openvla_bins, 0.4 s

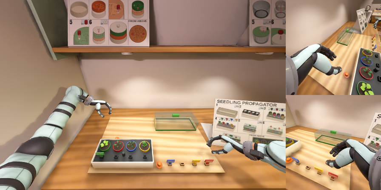R 327 252 452, -66 64 40, 2 -51 86, 22, tips 13 22 104, 18 57 106, 3 57 105. L -223 117 584, 44 90 -3, -64 29 -71, 32, tips 12 -17 104, 18 -61 105, 4 -62 105. Base. Camera 596, 0 -86 -51

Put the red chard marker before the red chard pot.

164 158 134 127 128 128 69 128 128 128 128 128 128 128 128 128 128 128 128 128 128 128 102 128 128 128 128 128 128 128 128 128 128 128 128
